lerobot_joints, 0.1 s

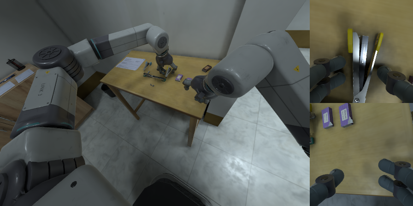R joints 78 8 -48 106 -136 96 -12, 580 128 90, 36 42 -83, -9 -87 -48, 43, tips 0 -31 146, 12 29 147, -12 29 147. L joints -50 126 66 82 -88 69 -52, 743 341 20, 25 5 -97, 17 -98 -1, 39, tips 0 29 146, 12 -28 147, -12 -28 146. Torso joints 61. Camera 292 51 452, 39 46 -80, 51 -83 -23
{"right_j1.pos": 78.2, "right_j2.pos": 7.9, "right_j3.pos": -48.5, "right_j4.pos": 105.6, "right_j5.pos": -135.8, "right_j6.pos": 96.1, "right_j7.pos": -12.1, "right_grip.pos": 34, "right_thumb_x.pos": 0.0, "right_thumb_y.pos": -30.8, "right_thumb_z.pos": 145.8, "right_index_x.pos": 11.5, "right_index_y.pos": 29.3, "right_index_z.pos": 146.7, "right_middle_x.pos": -11.5, "right_middle_y.pos": 29.3, "right_middle_z.pos": 146.7, "left_j1.pos": -50.0, "left_j2.pos": 126.2, "left_j3.pos": 66.3, "left_j4.pos": 81.9, "left_j5.pos": -88.5, "left_j6.pos": 69.1, "left_j7.pos": -52.3, "left_grip.pos": 31, "left_thumb_x.pos": 0.0, "left_thumb_y.pos": 28.7, "left_thumb_z.pos": 145.5, "left_index_x.pos": 11.5, "left_index_y.pos": -27.5, "left_index_z.pos": 146.8, "left_middle_x.pos": -11.5, "left_middle_y.pos": -27.5, "left_middle_z.pos": 146.4, "t1.pos": 60.6}

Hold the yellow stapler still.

{"right_j1.pos": 78.3, "right_j2.pos": 7.8, "right_j3.pos": -48.5, "right_j4.pos": 105.5, "right_j5.pos": -135.8, "right_j6.pos": 96.1, "right_j7.pos": -12.2, "right_grip.pos": 34, "right_thumb_x.pos": 0.0, "right_thumb_y.pos": -31.1, "right_thumb_z.pos": 145.8, "right_index_x.pos": 11.5, "right_index_y.pos": 29.7, "right_index_z.pos": 146.8, "right_middle_x.pos": -11.5, "right_middle_y.pos": 29.7, "right_middle_z.pos": 146.8, "left_j1.pos": -50.2, "left_j2.pos": 126.1, "left_j3.pos": 66.2, "left_j4.pos": 82.0, "left_j5.pos": -88.4, "left_j6.pos": 68.9, "left_j7.pos": -52.2, "left_grip.pos": 27, "left_thumb_x.pos": 0.0, "left_thumb_y.pos": 24.7, "left_thumb_z.pos": 145.5, "left_index_x.pos": 11.5, "left_index_y.pos": -23.5, "left_index_z.pos": 146.8, "left_middle_x.pos": -11.5, "left_middle_y.pos": -23.6, "left_middle_z.pos": 146.3, "t1.pos": 60.2}
